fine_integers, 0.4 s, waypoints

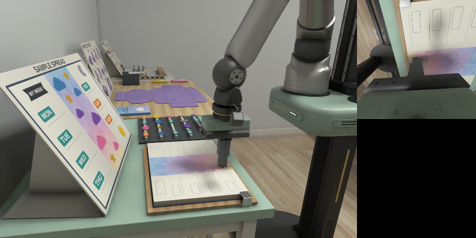R 417 282 37, 0 0 -100, 100 5 0, 0. Base. Camera 602 855 356, -11 -94 -33, -99 12 1
41719,28154,3669,21696,22702,61,0,0,0,0

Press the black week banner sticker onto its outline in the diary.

41665,24106,5798,21672,22705,58,3326,1,1,0
